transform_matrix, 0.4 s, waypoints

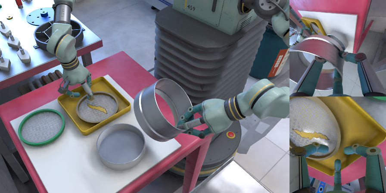R 533 -179 732, -12 9 -99, -4 -100 -8, 40, tips 0 -34 133, 22 13 133, -22 13 132. L 463 234 851, 41 -63 -66, -19 65 -74, 0, tips 0 10 144, 5 -2 145, -5 -1 145. Base. Camera 861 498 1457, -48 -50 -72, -72 69 0
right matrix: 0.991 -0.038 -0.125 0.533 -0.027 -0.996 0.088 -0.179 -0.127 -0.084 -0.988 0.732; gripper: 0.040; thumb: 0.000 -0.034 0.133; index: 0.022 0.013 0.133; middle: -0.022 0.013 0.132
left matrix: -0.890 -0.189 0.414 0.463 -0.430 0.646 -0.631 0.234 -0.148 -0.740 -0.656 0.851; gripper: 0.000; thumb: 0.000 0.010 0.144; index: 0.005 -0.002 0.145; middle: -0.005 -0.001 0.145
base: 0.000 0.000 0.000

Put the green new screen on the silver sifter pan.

right matrix: 0.993 -0.117 -0.014 0.578 -0.116 -0.991 0.067 -0.193 -0.021 -0.065 -0.998 0.789; gripper: 0.022; thumb: 0.000 -0.024 0.132; index: 0.016 0.009 0.131; middle: -0.016 0.009 0.130
left matrix: -0.890 -0.184 0.418 0.463 -0.429 0.649 -0.628 0.234 -0.155 -0.738 -0.656 0.852; gripper: 0.047; thumb: 0.000 -0.019 0.123; index: -0.032 0.019 0.104; middle: 0.033 0.019 0.104
